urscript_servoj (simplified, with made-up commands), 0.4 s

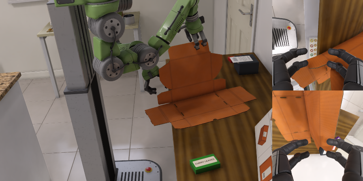R joints -32 -7 82 61 118 162 40, 452 88 300, 17 31 -94, -31 92 25, 44, tips 18 -30 131, 18 30 131, -18 30 131, -18 -30 131. L joints -55 -46 20 134 125 111 17, 265 78 62, 42 -3 -91, 91 4 41, 49, tips 19 32 132, 18 -32 131, -18 -33 132, -18 33 131. Torso joints 730. Base. Camera 295 -1319 849, -10 87 -49, 99 6 -11
right: servoj([-0.5647, -0.1191, 1.4313, 1.0643, 2.0681, 2.8286, 0.6976])
right: rq_move(166)
right: set_thumb([0.018, -0.030, 0.131])
right: set_index([0.018, 0.030, 0.131])
right: set_middle([-0.018, 0.030, 0.131])
right: set_ring([-0.018, -0.030, 0.131])
left: servoj([-0.9550, -0.8061, 0.3427, 2.3428, 2.1815, 1.9424, 0.3002])
left: rq_move(156)
left: set_thumb([0.019, 0.032, 0.132])
left: set_index([0.018, -0.032, 0.131])
left: set_middle([-0.018, -0.033, 0.132])
left: set_ring([-0.018, 0.033, 0.131])
set_torso([0.730])
set_base([0.000, 0.000, 0.0000])

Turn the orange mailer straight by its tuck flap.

right: servoj([-0.6784, 0.0203, 1.2293, 1.1285, 2.0909, 2.7674, 0.8445])
right: rq_move(165)
left: servoj([-0.9545, -0.8056, 0.3442, 2.3416, 2.1816, 1.9447, 0.2979])
left: set_middle([-0.018, -0.032, 0.132])
left: set_ring([-0.018, 0.034, 0.131])
set_base([0.000, 0.000, -0.0004])
